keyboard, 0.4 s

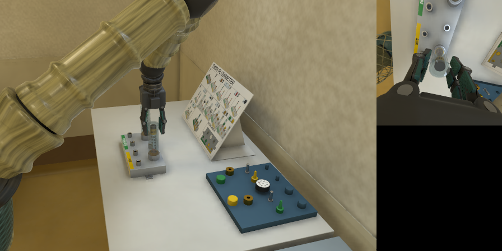R -108 579 1120, 0 100 0, 96 0 27, 46. Base. Camera 743, 1 45 89, 100 -3 0

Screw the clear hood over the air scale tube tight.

> q46
